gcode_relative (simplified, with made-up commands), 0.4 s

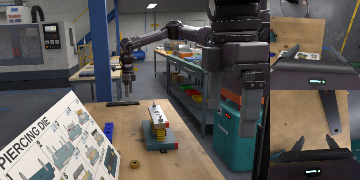R 493 -470 106, -1 0 -100, -28 -96 0, 76. L 337 407 297, 0 0 -100, 3 100 0, 110. Base. Camera 508 730 431, -4 -97 -25, -100 5 -4

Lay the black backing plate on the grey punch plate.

T1 G91 G1 X26.9 Y-91.1 Z-18.0 A0.5 B0.1 C14.5 S76.4
T2 G91 G1 X0.0 Y-0.4 Z0.1
